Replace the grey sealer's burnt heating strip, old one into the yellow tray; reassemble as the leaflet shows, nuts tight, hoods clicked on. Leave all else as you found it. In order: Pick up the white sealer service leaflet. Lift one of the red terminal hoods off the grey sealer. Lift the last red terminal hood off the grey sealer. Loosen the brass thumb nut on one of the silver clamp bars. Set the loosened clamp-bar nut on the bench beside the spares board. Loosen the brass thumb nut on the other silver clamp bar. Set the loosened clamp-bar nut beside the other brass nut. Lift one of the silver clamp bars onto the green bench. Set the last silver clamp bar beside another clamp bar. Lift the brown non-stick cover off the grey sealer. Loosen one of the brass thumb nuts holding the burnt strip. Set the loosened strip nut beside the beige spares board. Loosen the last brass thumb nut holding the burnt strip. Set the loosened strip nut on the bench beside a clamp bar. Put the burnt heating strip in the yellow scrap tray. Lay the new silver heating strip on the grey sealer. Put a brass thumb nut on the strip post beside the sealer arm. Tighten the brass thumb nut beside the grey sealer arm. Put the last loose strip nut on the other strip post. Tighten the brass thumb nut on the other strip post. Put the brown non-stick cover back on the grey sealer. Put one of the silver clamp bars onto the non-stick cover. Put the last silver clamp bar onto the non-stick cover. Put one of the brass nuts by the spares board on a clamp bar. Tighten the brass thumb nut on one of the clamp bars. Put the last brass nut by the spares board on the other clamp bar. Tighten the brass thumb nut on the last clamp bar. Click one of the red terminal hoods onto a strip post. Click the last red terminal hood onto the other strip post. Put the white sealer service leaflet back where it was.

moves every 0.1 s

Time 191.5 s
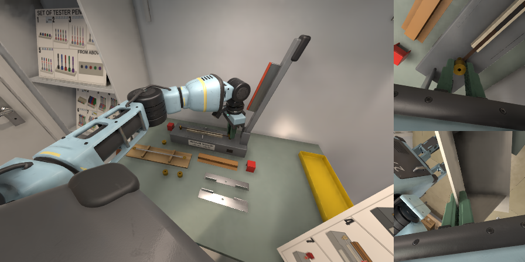C539 R599551233453587484582550528003e622520167 L538600367504600500469501595019e464546339 E537539

L499500500496445501500
L499500500495445500500
L499500499495446500500
L499500499496446500500e499499500
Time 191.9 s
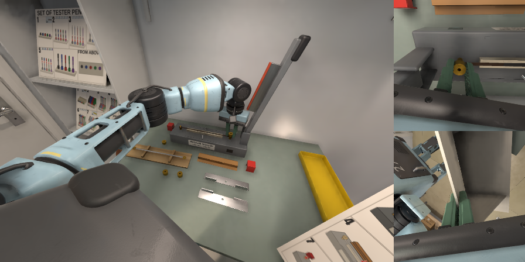C539 R599551233453587484582550528003e622520167 L538600367502600500409502542019e465546339 E537539

L499500499496447499500
L499500499496454499500
L499500499497464499500
L499500499498480499500
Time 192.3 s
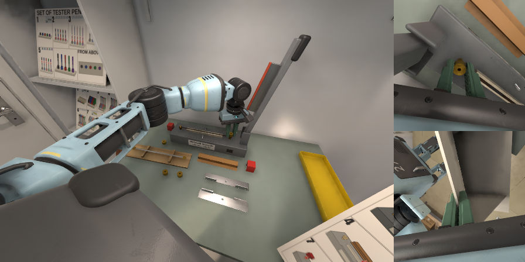C539 R599551233453587484582550528003e622520167 L538600367502600500402502482019e465546339 E537539

hold
hold
L499500499499501498510
hold
